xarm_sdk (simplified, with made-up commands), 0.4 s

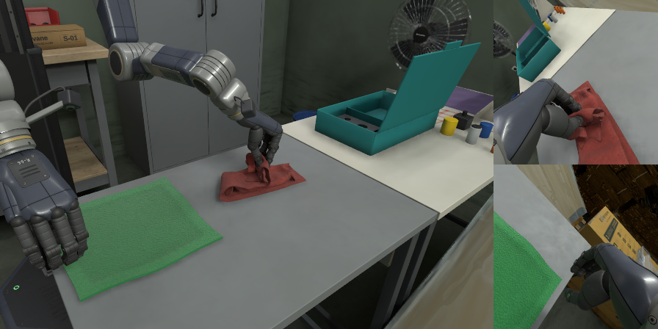R 643 -126 913, -1 0 -100, 99 12 -1, 30, tips 15 24 124, 21 69 125, 4 69 125, -12 70 122, -28 72 109. L 607 311 873, 0 0 -100, -30 -95 0, 0, tips 14 -39 124, 22 -52 126, 4 -51 126, -13 -47 122, -27 -49 109. Base. Camera 1084 -205 1262, -62 61 -49, 68 73 3
right.set_servo_cartesian([642.6, -125.8, 912.6, -179.6, 0.2, 96.9])
right.set_gripper_position(263)
right.move_thumb(14.7, 24.2, 124.0)
right.move_index(20.8, 69.0, 125.4)
right.move_middle(4.4, 68.8, 125.0)
right.move_ring(-12.1, 69.8, 121.7)
right.move_little(-27.7, 71.7, 109.0)
left.set_servo_cartesian([607.4, 311.0, 873.4, -179.9, -0.1, -17.4])
left.set_gripper_position(0)
left.move_thumb(13.9, -38.7, 123.5)
left.move_index(22.0, -52.4, 126.3)
left.move_middle(4.3, -51.2, 126.3)
left.move_ring(-12.7, -46.9, 121.8)
left.move_little(-27.2, -48.9, 109.2)
base.move(0.0, 0.0, 0.0)

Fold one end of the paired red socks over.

right.set_servo_cartesian([642.5, -125.9, 912.6, -179.6, 0.3, 96.9])
right.set_gripper_position(261)
right.move_thumb(14.8, 24.0, 124.0)
right.move_index(20.6, 68.9, 124.7)
right.move_middle(4.4, 68.9, 125.0)
right.move_little(-27.6, 71.6, 109.0)
left.set_servo_cartesian([609.6, 320.8, 851.8, -179.9, 0.0, -16.9])
left.move_thumb(21.4, -78.5, 100.6)
left.move_index(17.8, -24.6, 111.9)
left.move_middle(4.7, -37.4, 118.9)
left.move_ring(-12.7, -46.8, 121.8)
left.move_little(-27.1, -48.8, 109.2)
base.move(0.1, 0.2, 0.0)
